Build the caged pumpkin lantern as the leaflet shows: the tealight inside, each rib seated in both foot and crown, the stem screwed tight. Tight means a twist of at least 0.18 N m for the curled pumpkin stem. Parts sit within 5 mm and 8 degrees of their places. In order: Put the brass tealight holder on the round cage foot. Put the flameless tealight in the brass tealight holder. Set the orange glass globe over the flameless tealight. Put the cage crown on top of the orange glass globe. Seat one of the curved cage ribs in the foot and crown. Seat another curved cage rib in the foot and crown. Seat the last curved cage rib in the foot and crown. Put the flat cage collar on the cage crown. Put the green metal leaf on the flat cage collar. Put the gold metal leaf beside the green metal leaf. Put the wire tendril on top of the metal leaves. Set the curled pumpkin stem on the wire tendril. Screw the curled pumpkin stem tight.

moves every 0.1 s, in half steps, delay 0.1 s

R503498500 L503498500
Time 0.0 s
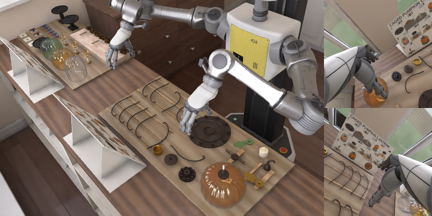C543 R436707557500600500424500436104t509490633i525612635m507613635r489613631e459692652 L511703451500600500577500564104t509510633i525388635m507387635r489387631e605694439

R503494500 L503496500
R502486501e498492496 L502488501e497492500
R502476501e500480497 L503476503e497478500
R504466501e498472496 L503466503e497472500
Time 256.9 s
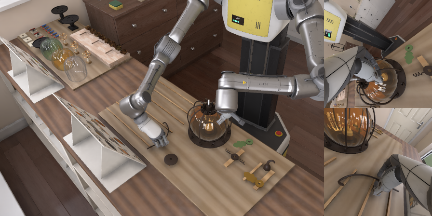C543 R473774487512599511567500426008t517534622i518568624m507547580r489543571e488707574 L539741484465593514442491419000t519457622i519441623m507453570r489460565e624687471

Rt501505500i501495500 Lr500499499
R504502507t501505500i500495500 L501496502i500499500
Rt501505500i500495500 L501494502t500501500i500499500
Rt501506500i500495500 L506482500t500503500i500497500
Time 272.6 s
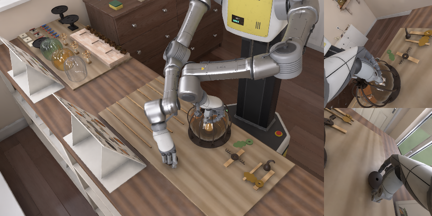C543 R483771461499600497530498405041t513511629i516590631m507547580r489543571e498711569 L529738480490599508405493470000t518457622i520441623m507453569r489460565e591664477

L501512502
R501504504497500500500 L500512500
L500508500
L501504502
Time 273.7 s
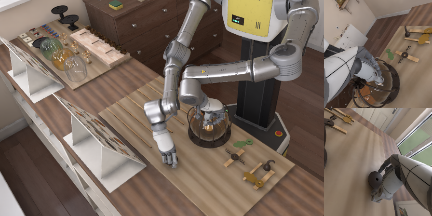C543 R483771461499600497531498405041t513511629i516590631m507547580r489543571e498711569 L529741480490599509405493470000t518457622i520441623m507453569r489460565e591666477

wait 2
R503506503
R503508503499498498500t500500501
hold
R501508504497498500500t500501500
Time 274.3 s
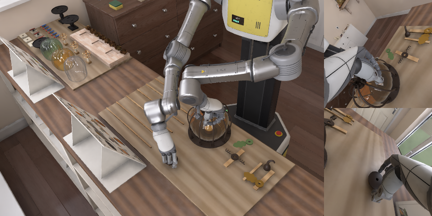C543 R483771461499600497531498405041t513511629i516590631m507547580r489543571e498710568 L529741480490599509405493470000t518457622i520441623m507453569r489460565e591666477

Rt500501500
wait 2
L500502500t501495498i501505497r500501501
Lt500500499i500501500r500500499
Lt500501500i500499500r500499500
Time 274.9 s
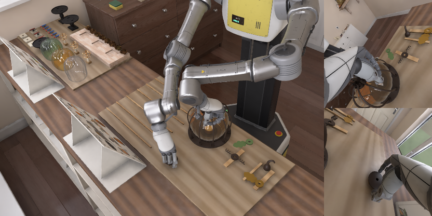C543 R483771461499600497531498405040t513512630i516590631m507547580r489543571e498710568 L529741480490599509405493470000t518457622i520441623m507453569r489460565e591666477

L500500500r500499500
L500498500t500501500i500499500
L501494502i500499500
L503480500t499505500i499495500m500500501
L506468498t499508500i499491499m500500505r500499503e503476497
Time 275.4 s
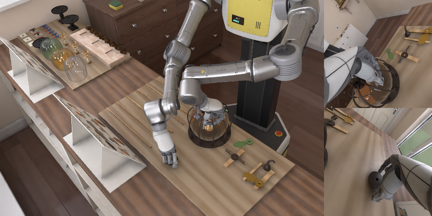C543 R483771461499600497531498405041t513512630i516590631m507547580r489543571e498710568 L529741480490599509405493470000t518460622i520439624m507453569r489459565e591666477

L519472492496498498500t498511501i498489500m500500507r500498504
Rt500500499 L534486484495494497500t498511500i498489500m500500507r500498504
L553514476493488495500m500500506r500499503
L567540467492484494500r500499502
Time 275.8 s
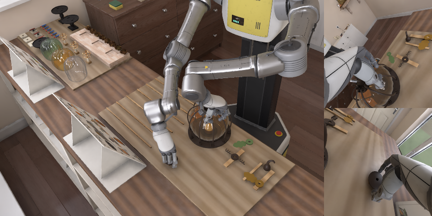C543 R483771461499600497532498405040t513512630i516590631m507547580r489543571e498711568 L533736478490599506405493469013t516470622i518428623m507453576r489457569e595661475

L567556462495482494500m500500503
L561560461499480493500
Rt500501501 L552552477503480495500e530526493
L548540498505482496500
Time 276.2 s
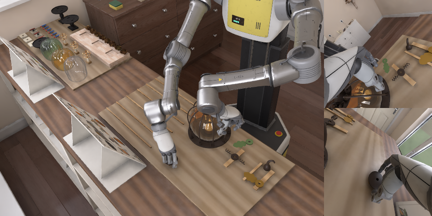C543 R483771461499600497532498405041t513511629i516590631m507547580r489543571e498711568 L547747470494600501410496456019t516474622i517424623m507453580r489457571e605667471

L559530523502484496500
L573530543499486493500
L573540549496490493500
L562550542496492493500e539520496
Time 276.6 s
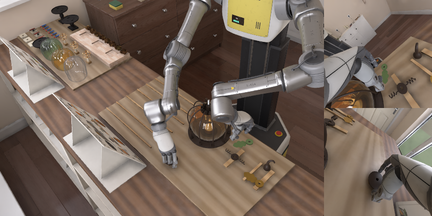C543 R483771461499600497531498405041t513512629i516590631m507547580r489543571e498711568 L560755474498600502416499445019t516474622i517424623m507453580r489457571e616670469

L538548526e516518500
L516538513e500522503
L502522506
hold
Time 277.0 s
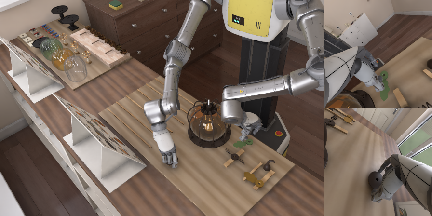C543 R483771461499600497532498405041t513511630i516590631m507547580r489543571e498710568 L570765480501600500418501442019t516474622i517424623m507453580r489457571e621674468

hold
hold
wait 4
Rt501504497i500497497 L500504500
Rt501505495i500495495 L500512500
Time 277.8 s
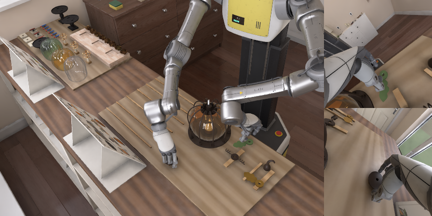C543 R483771461499600497532498405041t513511630i516590631m507547580r489543571e498710568 L570766480501600500418501442019t516474622i517424623m507453580r489457571e621675469

Ri500496495 L498524501
Rt501504496i500501501 L498530501
Rt500505502i501494501r500500499 L498526501497498500500
Rt500510501i501487499m500500497r500500497 L500516503
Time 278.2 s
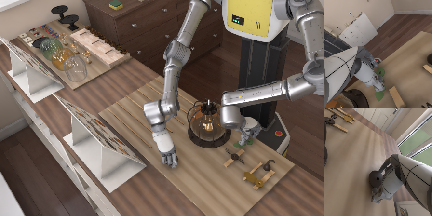C543 R483772461499600497532497405036t514515624i516588628m507547580r489543571e498711568 L570772479501600500418501442019t516474622i517424623m507453580r489457571e620678469

Rt500515501i502482497 L500508503
Rt501516499m500500496r500500497
Rt500516498i502484496m500500497r500500497
Rt500516497m500500497r500500497
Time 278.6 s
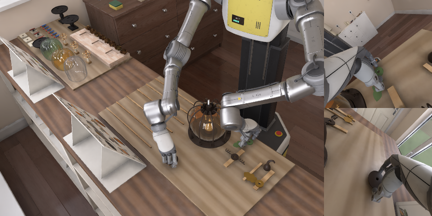C543 R483772460499600497532497405034t514516627i516584628m507547576r489543568e498711568 L569774479501600500419501442019t516474622i517424623m507453580r489457571e620680470

R502500506t500516497m500500497r500501497
R504486505t500516498m500500497r500501497
R504468505t500516498m500500497r500501497
R508440509499494498500t500516498m500500497r500501497
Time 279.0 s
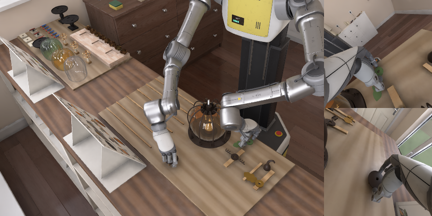C543 R483770460499600497532497405034t514516627i516584628m507547572r489544564e498711569 L569774479501600500419501442019t516474622i517424623m507453580r489457571e620680470

R513420518499484498500t500516497i502485496m500500497
R526412528500474497500t500516497m500501497r500501498
R535410536503464497500t500516497r500501499
R540414542503456497500t500516497r500502499 Li500501501
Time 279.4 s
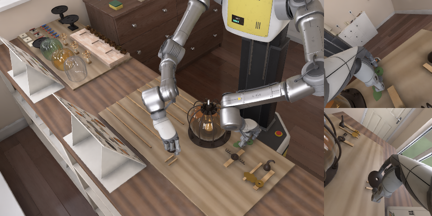C543 R487754465500600496545496411034t514516627i516584627m507548569r489545561e492711573 L569774479501600500419501442019t516474622i517424623m507453580r489457571e620680469

R545418543503452497500t500516497
R546422545505450496500t500516497
R549424545505448496500t500516497
R549428545504448499500t500516497
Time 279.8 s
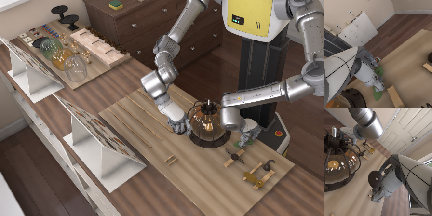C543 R497737474502600498573497432034t514516626i516584627m507548568r489547560e487706574 L569773479501600500419501442019t516474622i517424624m507453580r489457571e620679469

R550432544503446503500t500516497
R558440547503448503500t500516498
R568448553503450503500t500516498
R573458556501452502500t500516498
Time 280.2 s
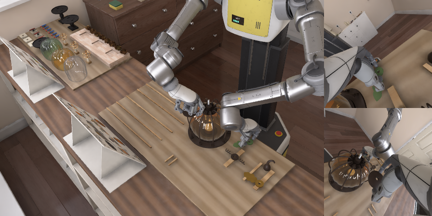C543 R509724484499600499593500464034t514516626i516584627m507548568r489547560e485701573 L569773479501600500419501442019t516474622i517424624m507453580r489457571e620679470

R575464557502452499500t500516497e493480495
R571478556503456497500t500516497e487476498 Li500500499
R560492549503462497500t500516497e490480498
R541512533503474497500t500516497e492484499
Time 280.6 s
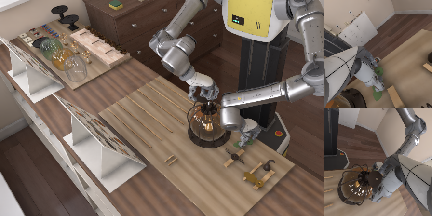C543 R524718495499600498600501497034t514516626i516584627m507548568r489547560e483698573 L569774479501600500419501442019t516474622i517424623m507453580r489457571e620680469

R521522519503486497500t500516497e496494501
R508516509t500516497e500500500
Rt500516498e503502497
Rt500516498 Lt500501501i500500501
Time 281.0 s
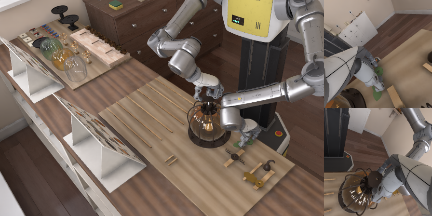C543 R528722498499600500600501507034t514516626i516584627m507548568r489547560e481697573 L569774479501600500419501442019t516474622i517424623m507453580r489457571e620680469

Rt499516498
Rt500516497 Lt500499501i500501501
R500502503502496499500t500516497 Lt501495500i501504500
R500506500502494499500t499516497 Li501505500
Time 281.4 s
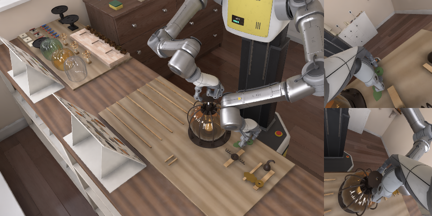C543 R528722498500600500600500507034t514516627i516584627m507548568r489547560e482697573 L569773479501600500419501442019t516474622i517425624m507453580r489457571e620680469

R502510499503494500500t499516497 Lt501495500i501505500
R500514500503494500500t499516497 Lt500499500i500505500
R500514500500496500500t499516497 Lt500497499i500503499
R501510502t499516497 Lt500495498i500505498m500500498r500500498
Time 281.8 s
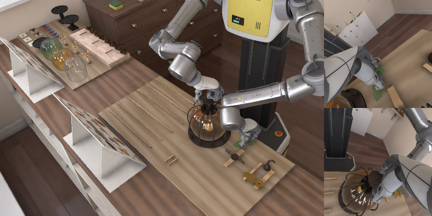C543 R528725498500600502599499511034t514516626i516584627m507548568r489547560e483697572 L569773479501600500419501442014t516471623i518428624m507453580r489457571e620680469

R500506503t499516497 Lt501493499i501505498m500500497r500500497
Rt499516497 Lt500494499m500500497
Rt499516497 Lt500495499m500500497r500499498
Rt499516497 Lt500495499
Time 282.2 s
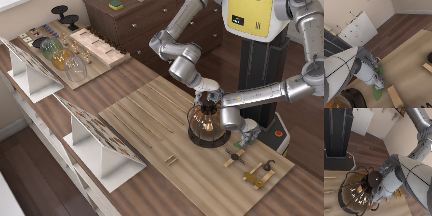C543 R528726498500600502599500512034t514516626i516584627m507548568r489547560e484698572 L569773479501600500419501442012t516469622i518428623m507453577r489457568e620680469

Rt499516497 Lt500495499r500499499
Rt499516498
Rt499516498
Rt499516497
Rt499516497
Rt499516497
Rt499516497
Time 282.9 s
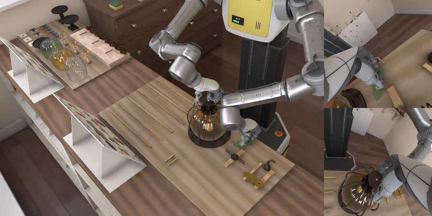C543 R528726498500600501599500512034t514516626i516584627m507548568r489547560e483698572 L569773479501600500419501442012t516469622i518429623m507453576r489455567e620680469

R500498503t499516497
Rt499516497
Rt499516497
R500502503t499516497
R500508503t499516497
R500516503503500500500t499516497
R500524503t499516497
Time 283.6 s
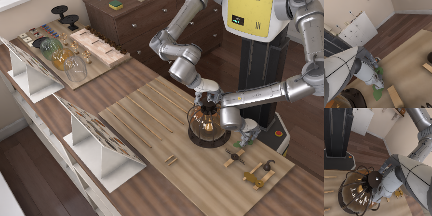C543 R528728498500600502599500512034t514516626i516584627m507548568r489547560e484698572 L569773479501600500419501442012t516469622i518429623m507453576r489455567e620680469

R500524503501500502500t499516497
R500516506t499516497
R500508506t499516498
Rt498515498
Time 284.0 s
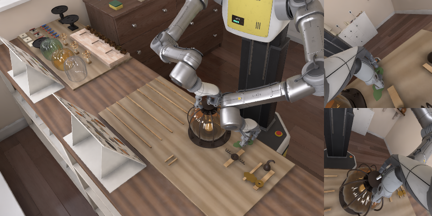C543 R528732498499600503599500512034t514516626i516585627m507548568r489547560e485700572 L569773479501600499419501442012t516469622i518429623m507453576r489455567e620680469

Rt498515498
Rt498515498
Rt498515498
R498504501502500499500t499507500i501492499 L501500502
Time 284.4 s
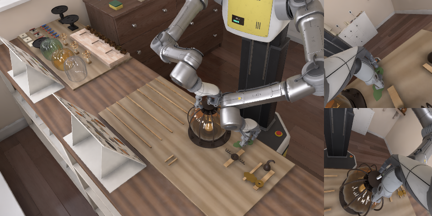C543 R528732498499600503599501512034t514517625i516585627m507548568r489547560e485700572 L569773479501600499419501442012t516469622i518429623m507453576r489455567e620680469

Rt500500501i500499500 L501496502
Rt500499501i500500501 L500492503
Ri500500501 L500484503t500494498i501505499m500499499r500500499
R498502504t500499502i500500502 L500472503501498502500t500494498i501506498
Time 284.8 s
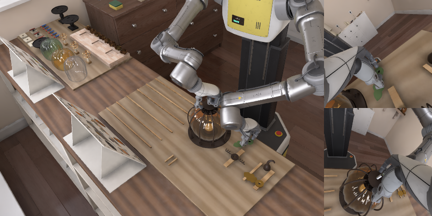C543 R528732498499600503599501512035t514516625i516588628m507548568r489547560e485700572 L570772479501600500419501442011t517469622i518429623m507453576r489455567e620679469

Rt499498503i500500502 L501456504501494502500t500493498i501507498m500500497r500500497e506472495
R498494504 L502442509498482504500t500493498m500500497e522462492
R498480504i500499501 L504432515496464508500t500493498m500500497r500499497e545458491
R498462507502502499500t499497501 L506432519496450508500t500493498m500500497r500499497e559458492
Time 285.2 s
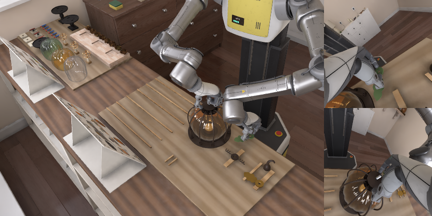C543 R528731498499600503599501512037t513515628i516589630m507548568r489547560e485700572 L570762480498600498425498434012t517469622i518429624m507453572r489455564e624673468

R496448514502506499500m500500501r500499501 L505438522495442510500t500491498i501509497m500500497e561460495
R486454533502514499500m500499506r500498505 L502444524495440510500t500490497i501510496r500499498e561464498
R474470556504526499500i500501499m500498508r500497507 L498446525493440511500t500489496i502511495m500499498
R457486573506532498500m500498508r500497507 L494450526492438509500t500487496i502513495r500499499
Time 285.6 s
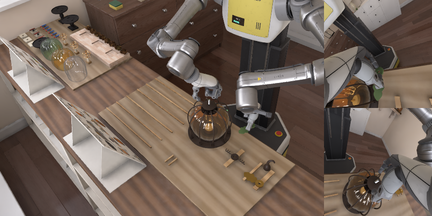C543 R526722502500600505600500504038t513513629i516588631m507548571r489545563e481697574 L570750484493599492460490409011t517468622i518429624m507453569r489454561e637664467

R442494577505532496500m500500506r500499506 L489452525492438506500t501486495i503514494
R434500577502528496500 L484452521492438506500t501485495i503515494
R429502573499524498500m500501503 L478454521492438506500t501485495e529466507
R426506573498524501500r500500501 L470452520494440505500t501485495
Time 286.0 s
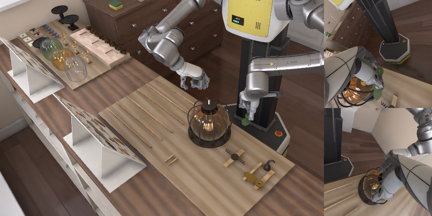C543 R513721518503600506598498481039t513513629i516589630m507547579r489544570e469703593 L568739488495598481505482402012t517468622i518429624m507452568r489453561e649657468

R427510575498526501500 L460452518493440504500t501485495m500500499
R433514572498526501500 L450452516494440502500t501486495
R442518567500524503500 L442452515497440503500t501486495
R456522553500520503500 L435456513501442504500t501486495
